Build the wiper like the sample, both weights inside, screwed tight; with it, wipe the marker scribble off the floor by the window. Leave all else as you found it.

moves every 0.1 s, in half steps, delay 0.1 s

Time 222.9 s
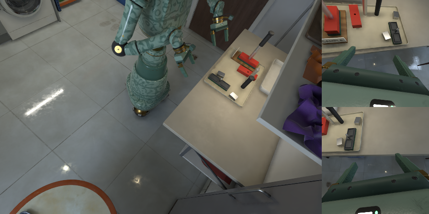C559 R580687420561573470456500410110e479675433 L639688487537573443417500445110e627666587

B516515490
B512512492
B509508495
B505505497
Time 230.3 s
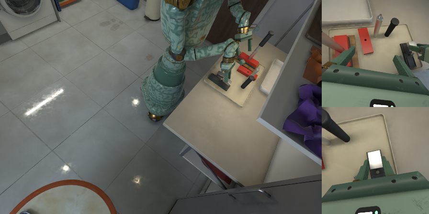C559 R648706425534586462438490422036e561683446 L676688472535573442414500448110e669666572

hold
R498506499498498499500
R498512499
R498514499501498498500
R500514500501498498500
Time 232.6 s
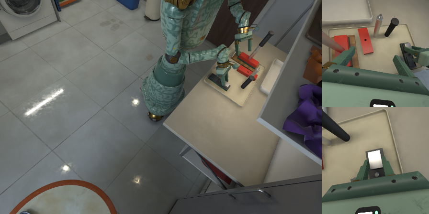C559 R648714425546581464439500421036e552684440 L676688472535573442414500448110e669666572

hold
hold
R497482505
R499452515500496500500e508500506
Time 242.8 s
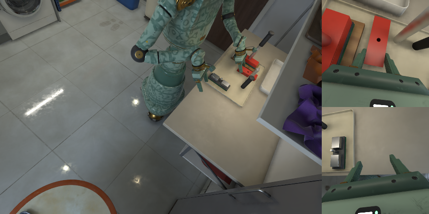C559 R603701404551581472451500413079e504667418 L691718464551579467446500416050e658678554

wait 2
Le507496499
Le522488501
Le531482501
L489488503
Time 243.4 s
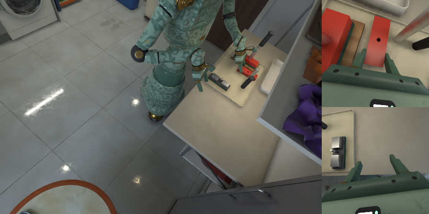C559 R603701404551581472451500413079e504667418 L691718464551579467446500416050e660677555

L473466508
L447458515
L420474519
L405486504500504500500
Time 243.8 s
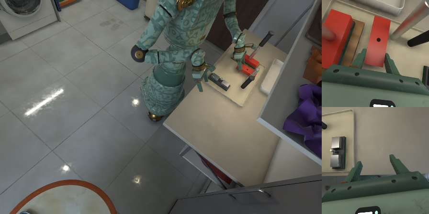C559 R603702404551582472451500413079e504666418 L684713466551579467446500416050e660677556

L404488476500508500500e448526470
L413486451500508500500e451526447
L418482436500508500500e451522431
L420480433500506500500e446518426
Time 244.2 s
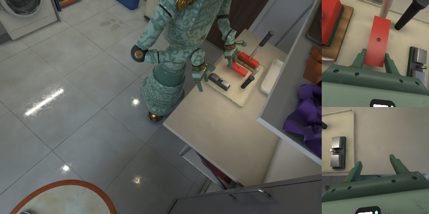C559 R603701404551581472451500413079e504667418 L665710462549579465442500419050e648683551

L419478434500504500500e442512426
L417478438e438506429
L418476441499502502500e436500430
L425486444e446496440
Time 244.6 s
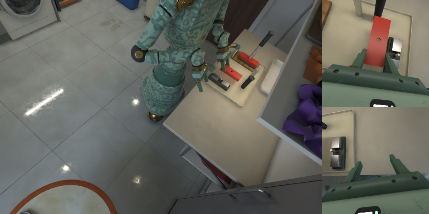C559 R603701404551581472451500413079e504666418 L647706448548580463440500420050e636685534

L437504453e467492451
L456520468e486494470
L480528487e498498492
L496524498
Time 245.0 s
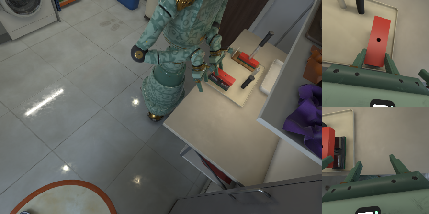C559 R603702404551581472451500413079e504667418 L634706437548580463439500420050e627684523

L501514503
hold
hold
hold
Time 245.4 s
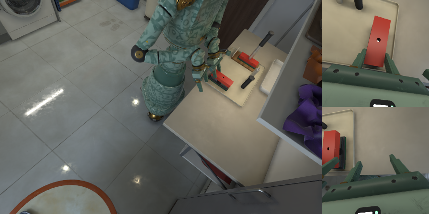C559 R603701404551581472451500413079e504666418 L633709437548580463439499421050e628684524

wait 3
L499502502
L499506502498498499500
L499508502
L500508500
L500508500
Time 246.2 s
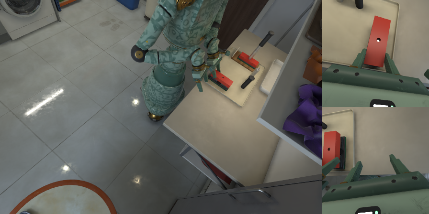C559 R603701404551581472451500413079e504666418 L633711437548579463440499420050e628684524

L502510501
L501514503
L502518501
L500512500
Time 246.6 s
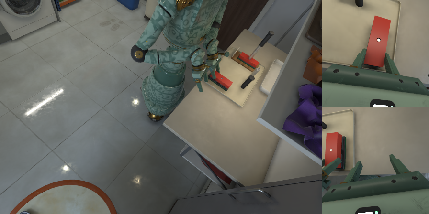C559 R603701404551581472451500413079e504666418 L633713438548579463440499420050e629684525

L500508500
L500504500
L500502500
hold
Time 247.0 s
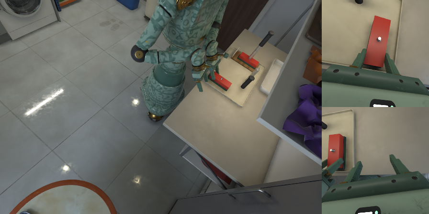C559 R603701404551581472451500413079e504666418 L633715437548579463440499420050e629685525

hold
hold
Le520498492
Le551490482
Le569482473
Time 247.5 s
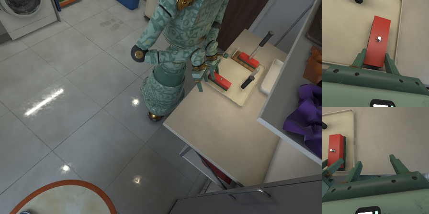C559 R603702404551581472451500413079e504667418 L633715437548579463440499420050e631684525

Le571476470
Le566470465
Le565464460
L500500500e562458456
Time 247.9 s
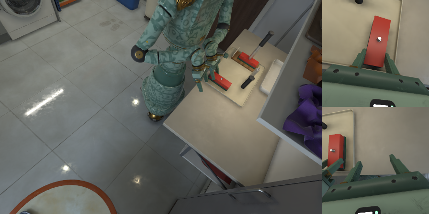C559 R603701404551581472451500413079e504667418 L633715437548579462440499420050e645679518

Le546466465
hold
L499500502
hold
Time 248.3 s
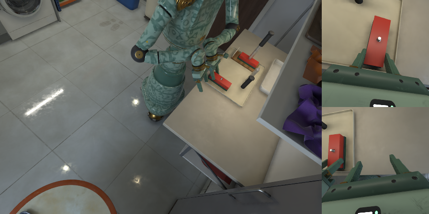C559 R603702404551582472451500413079e504667418 L633715437548579463440499420050e655673512

hold
L500500500500500500512
hold
L500496500
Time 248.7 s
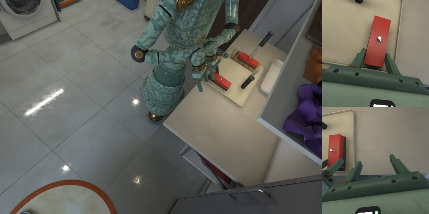C559 R603701404551581472451500413079e504667418 L633715437548579463440499420063e655673512

L507470499501498503500
L515442497503492504500e497500496
L532444492504484509500
L548460487507476513500
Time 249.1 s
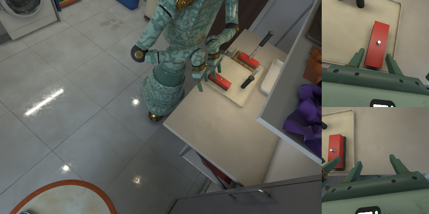C559 R603701404551581472451500413079e504667418 L635709437548581465442499419062e654673512

L558470485508470515500
R503500504500500500488 L559472486508468515482
R524502524500504500500 L558474490508470515500e491492479
R546506549499506497500 L558474493507470517500e495488479
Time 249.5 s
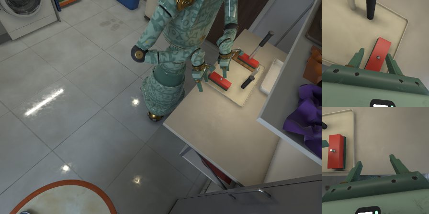C559 R604702404551581472451500413073e504667418 L646702434544587479460498408056e652673508

R562506567497508496500 L560474498504470518500e497490480
R568506572497510496500 L562476503502470517500
R569508575499510497500 L560478507502470517500
R567508574499510497500 L560478511500470516500
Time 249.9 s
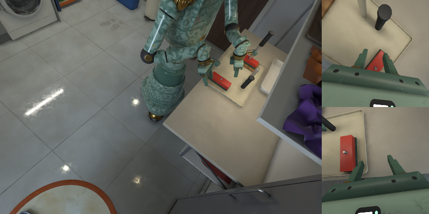C559 R616703417550580468446501416067e518679430 L659696433535593491482497402044e651671504

R564508570497510496500 L560480514500470516500
R558506565497508496500e563516552 L561480517500470518500e507490490
R543504548498506499500 L561480517498470517500e545478501
R527504530 L561480517498472517500e581464514
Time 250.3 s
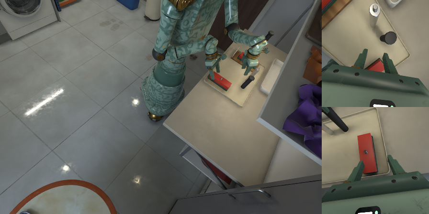C559 R630705432550579463440501420067e534686445 L673692436523597498506497400044e651669502

R514502516501502498500 L561482517498472517500e589456520
R505500507 L559480518500470518500e580454520
L555480516500472518500e569454519
L552482514499474515500e559456520
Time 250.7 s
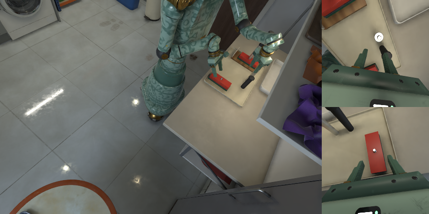C559 R634705437549578462438501421067e539687448 L686688440510599501528498404044e668660505

L537488511499482511500e542466515
L523492508498488508500e524480510
L512494504e514488508
L506496501499498502500e511490506
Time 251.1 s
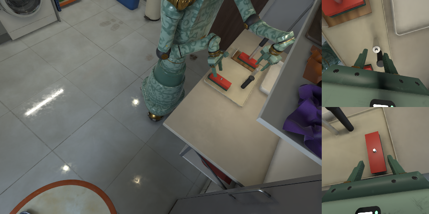C559 R634706437549578462438501421067e539687448 L694686442501600501542501409044e678653508

Le507494504
hold
hold
hold
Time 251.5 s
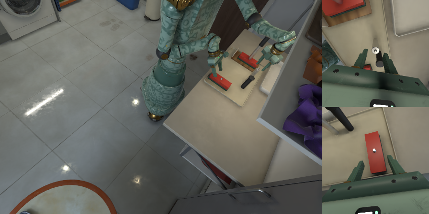C559 R634706437549578462438501421067e539687448 L695685442500600500543501410044e679651509

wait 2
Le514486508
Le527474512
Le527472512
hold
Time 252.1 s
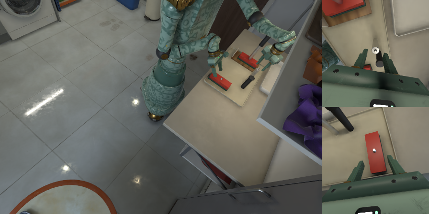C559 R634706437549578462438501421067e539687448 L695685442500600501542501409044e682649510

hold
hold
R500522500 L499524502500498500500
R500542500497500501500 L499548502
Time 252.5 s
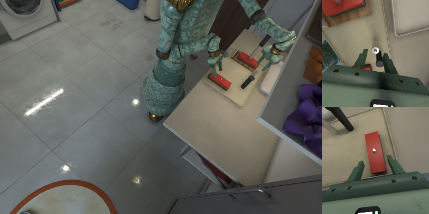C559 R634706437549578462438501421067e539687448 L695685442500600501543501410044e684647511

R497540501 L499554502
R497526501 L499546502
R499514502 L499532502
R500506500 L500520500
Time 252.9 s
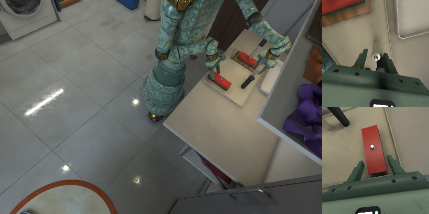C559 R633713437549578461438500421067e537686446 L695696443500600501543501410044e681652512

R500502500 L498510499
R500500500500500500460 L498506499500500500460
R500500500500500500460 L500502500500500500460
R500502500500500500460 L499502502500500500460
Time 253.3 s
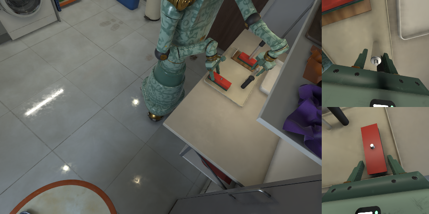C559 R634714437549578461438500421058e537686446 L695699443500600501543501410043e680653512

R499502502500500500490 L499502502500500500490
R499502502500500500490 L499502502500500500490
R500502500503500499490 L499502502500500500490
hold
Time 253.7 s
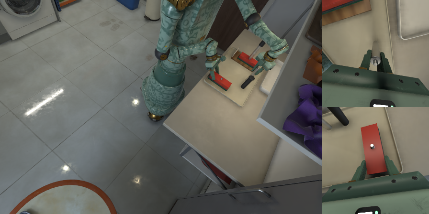C559 R634714437549578461438500421050e537686446 L695699443500600500543500410024e680653512

R500502500500500500500
L500502500
hold
hold
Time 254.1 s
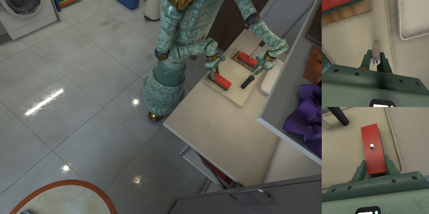C559 R634714437549578461438500421050e537686446 L695699443500600500543500410024e680653512

L496466500
L489432499500504500500
L467428494500518500500
L444444491500530500500e519462490
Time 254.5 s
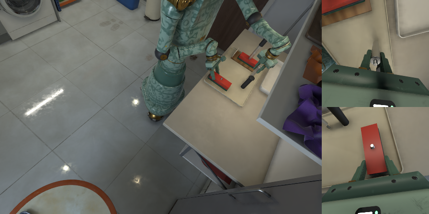C559 R634714437549578461438500421050e537686446 L694692442500600500542500409024e682651512

L432456487502534501500e522454489
L430460488502534501500e516458483
L428466487502536501500e509462480
L429472485500536500500e501468476
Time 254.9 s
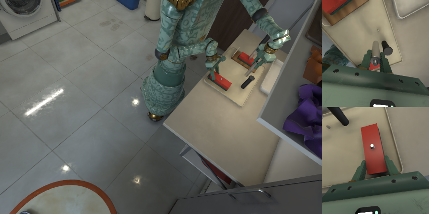C559 R634714437549578461438500421050e537686446 L681682440500600500520500402024e685643510

L429480485499536502500e492484473
L428488487501536503500e484496471
L428496487502536501500e477504470
L426504486500536500500e473512470
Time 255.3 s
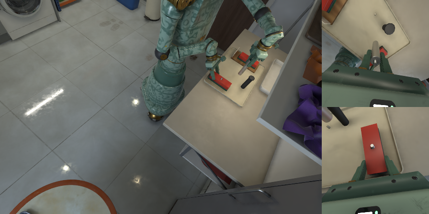C559 R634714437549578461438500421050e537686446 L665678437500600500493500400024e684639504

L425514487500536500500e469518470
L426518486500534500500e464520470
L431518486500532500500e462520473
L440518489499528502500e465520477
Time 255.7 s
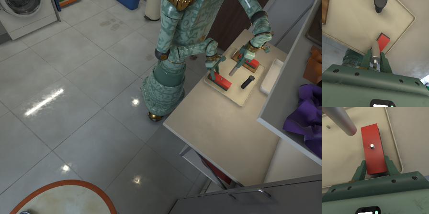C559 R634714437549578461438500421050e537686446 L649680433500600501466501406024e677642497

L463520494499518502500e474520489
L483522498500508500500e483520498
L494514499
L498506499
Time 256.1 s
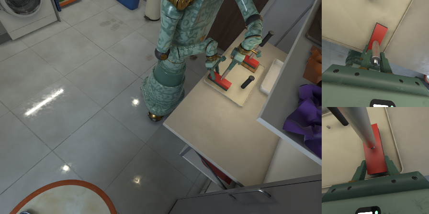C559 R634714437549578461438500421050e537686446 L641685432500600501453501412024e671646494

hold
hold
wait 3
L500504500
L502506501
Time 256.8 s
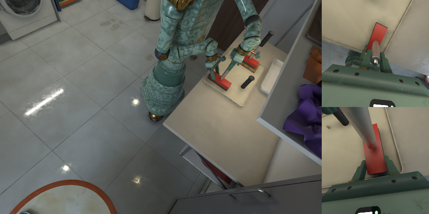C559 R634714437549578461438500421050e537686446 L640686431500600501453501412024e671647494

L500508500
L500508500
L499508502
L499508502
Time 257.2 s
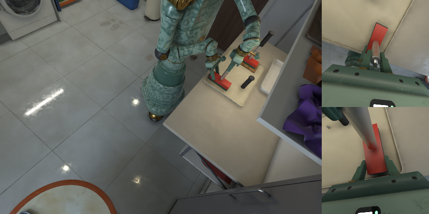C559 R634714437549578461438500421050e537686446 L641687431500600501453501412024e670648495

L500508500
L500506500498508499500
L500504500498548499500
L500502500500588500500e483520502
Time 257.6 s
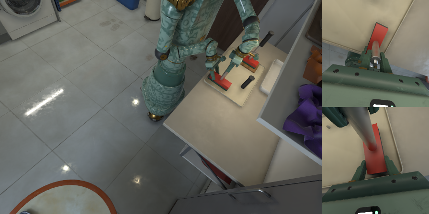C559 R634714437549578461438500421050e537686446 L640689431500600501451500413024e670649495

L500502500500606500500
L500502500500610500500
L498502499500612500500e495508502
L497502501500612500500e502500501
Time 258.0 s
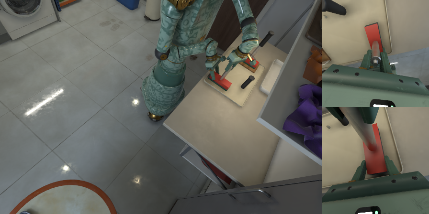C559 R634714437549578461438500421050e537686446 L641689432500600501405500468024e667652495

L497502501500612500500
L497502501500612500500e497504501
L497502501500612500500e502500501
L497502501500610500500
